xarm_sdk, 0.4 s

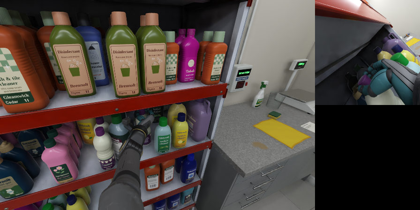R 502 -98 1259, 99 -11 3, -11 -99 3, 25, tips 12 20 105, 20 57 105, 6 58 106. Base. Head -31 29. Camera 17 112 1585, 75 -45 -49, -52 -86 0
arm.set_servo_cartesian([502.4, -98.1, 1258.7, 45.0, -87.3, 129.0])
arm.set_gripper_position(259)
arm.move_thumb(12.2, 20.4, 104.5)
arm.move_index(19.9, 57.4, 105.2)
arm.move_middle(5.9, 57.8, 106.1)
base.move(0.0, 0.0, 0.0)
head.move(-31.1, 29.4)

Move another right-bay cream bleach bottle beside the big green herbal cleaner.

arm.set_servo_cartesian([505.5, -87.6, 1258.6, 45.7, -87.4, 132.9])
arm.set_gripper_position(102)
arm.move_thumb(16.2, 38.4, 99.5)
arm.move_index(19.1, 49.2, 103.2)
arm.move_middle(4.9, 47.8, 102.1)
head.move(-31.0, 29.4)
